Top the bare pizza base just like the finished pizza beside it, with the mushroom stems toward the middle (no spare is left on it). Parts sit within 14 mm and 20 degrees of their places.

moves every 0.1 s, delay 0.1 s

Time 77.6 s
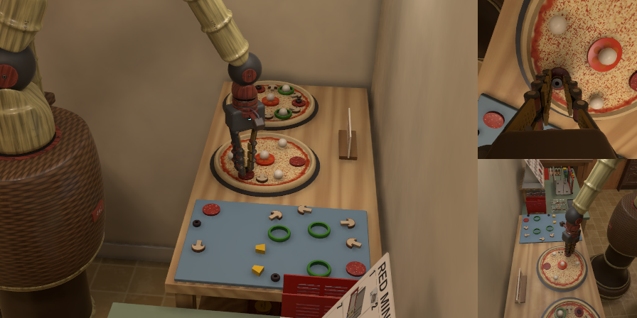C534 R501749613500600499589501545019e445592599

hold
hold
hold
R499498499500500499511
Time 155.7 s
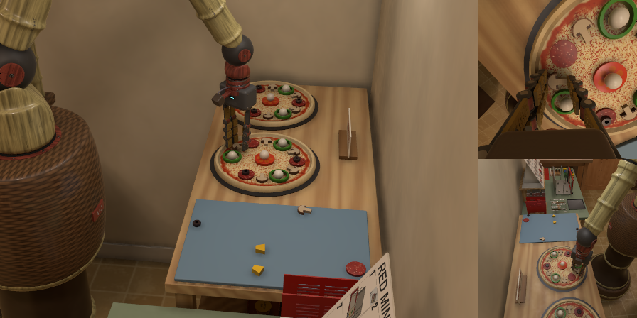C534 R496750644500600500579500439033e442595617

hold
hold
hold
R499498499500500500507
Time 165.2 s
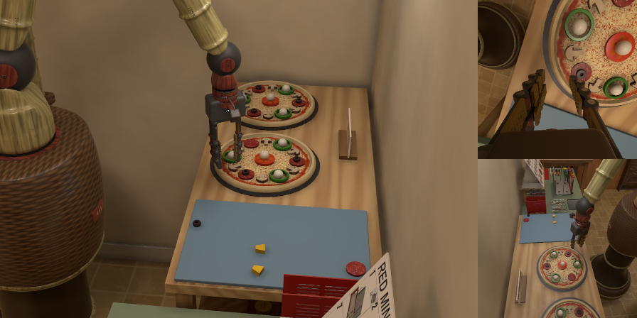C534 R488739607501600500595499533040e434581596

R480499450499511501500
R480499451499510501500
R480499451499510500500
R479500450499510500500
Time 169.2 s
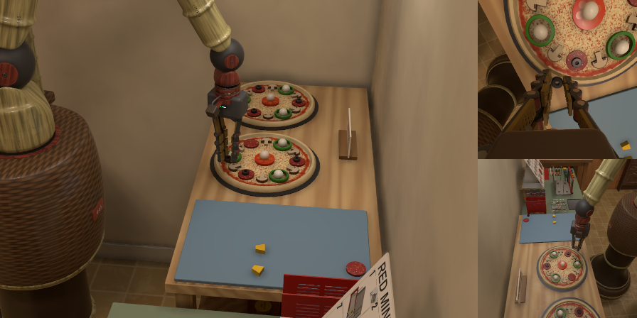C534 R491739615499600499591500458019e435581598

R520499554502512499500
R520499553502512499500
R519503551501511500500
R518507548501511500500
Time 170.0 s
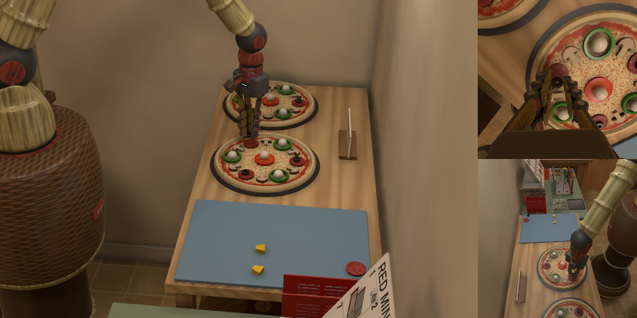C534 R505745652499600499574499432019e444595619

hold
hold
hold
R500506500
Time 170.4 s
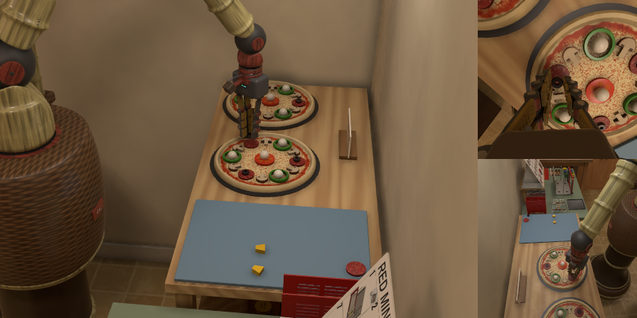C534 R505746651500600499573500432019e444596620

R500511499
R499511498
R499506499
R499502499
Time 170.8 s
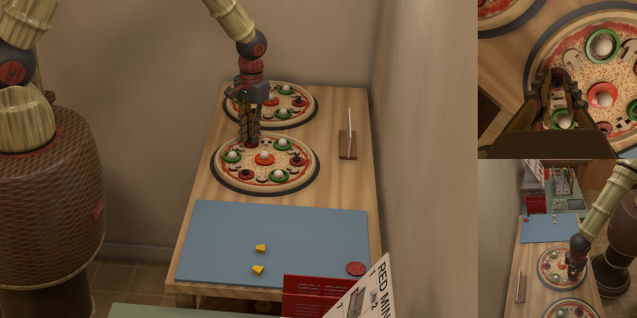C534 R506750651500600499573500432019e446599620

hold
hold
R499498499500501500507
hold
hold
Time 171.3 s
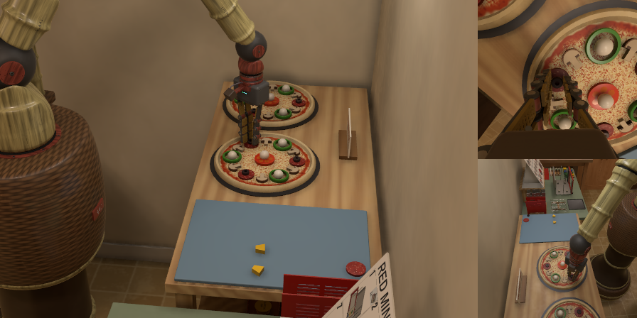C534 R505751651500600499573500432019e446599620

hold
hold
hold
R498497500
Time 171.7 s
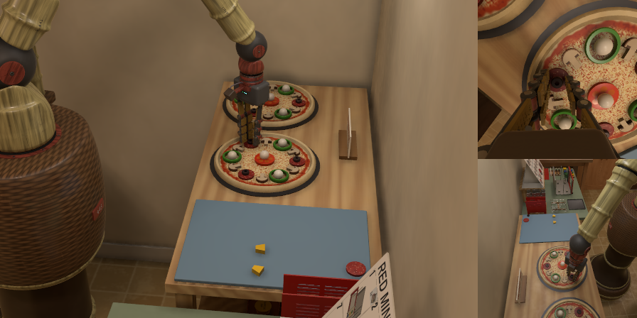C534 R506751651500600499573500432026e446599620

R498489500
R499480499
R499477499
R498481499
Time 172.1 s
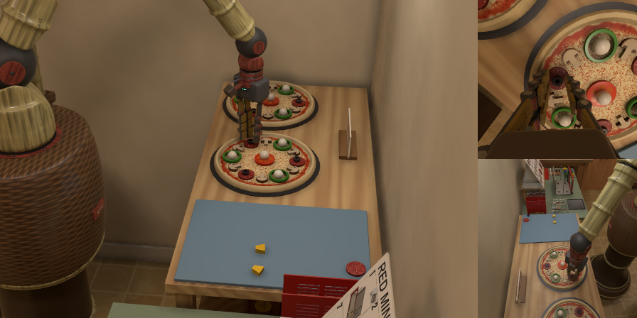C534 R506748651500600499573500432026e445597620

R499488499
hold
hold
hold
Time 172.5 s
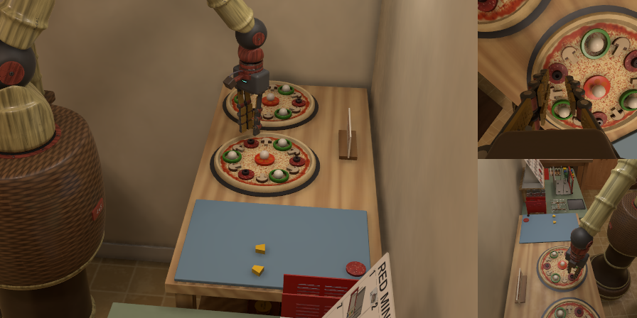C534 R505742651500600499573500432026e443594619

R500487497500500500540
R501474494501500500540
R505460489501500500540
R507455484500500500540
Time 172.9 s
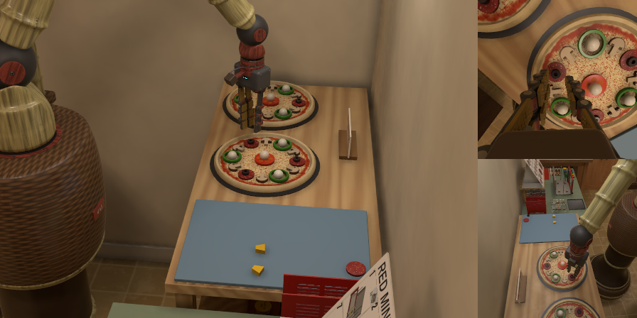C534 R506737650500600500573500432026e441591617

R512452480500500500540
R513452478499500500540
R514452476499500500540
R514453476500500500540
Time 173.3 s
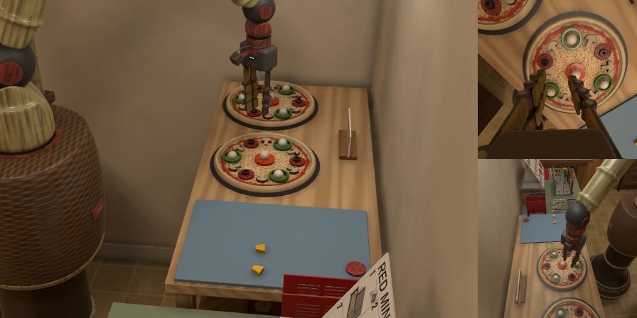C534 R510721644500600500573500432036e437581610

R512461479500500500540
R508472484499500501540
R504485491499500501540
R501494497500500500540
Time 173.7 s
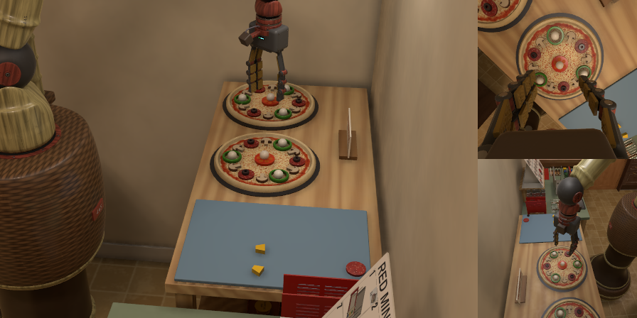C534 R516703634500600500573500432076e433575604

R499499499500500500540
R498498499500500500539
hold
hold
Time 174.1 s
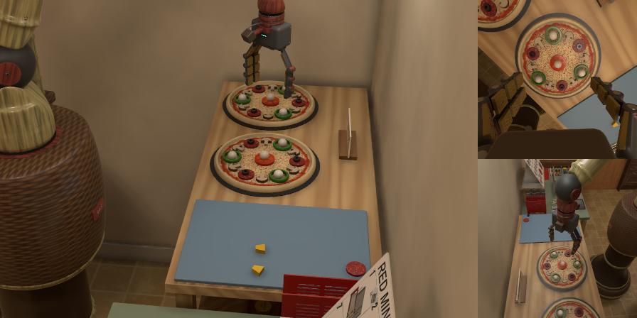C534 R517702634499600500573501432111e434575603

hold
hold
hold
hold
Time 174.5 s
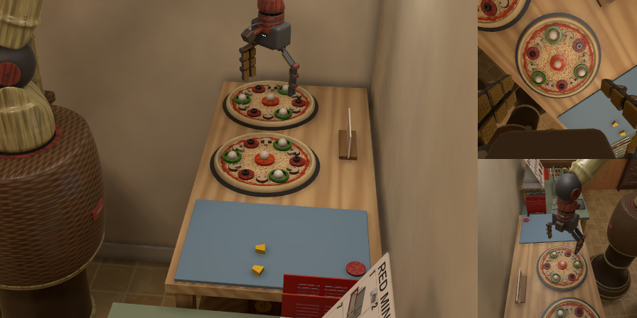C534 R517702634499600500573501432132e433575603

hold
hold
hold
hold
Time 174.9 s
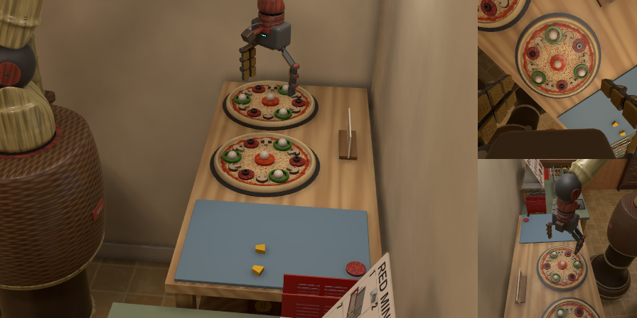C534 R517702634499600500573501432132e433575603

hold
hold
hold
hold
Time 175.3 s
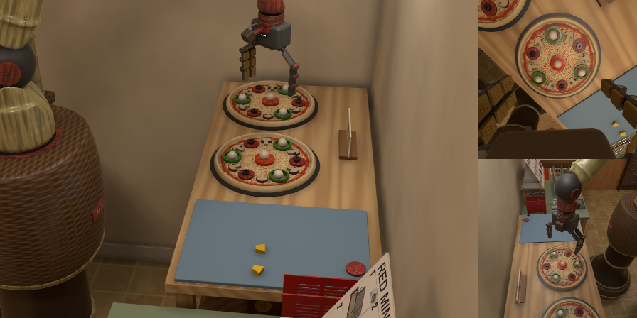C534 R517702634499600500573500432132e433575603

done
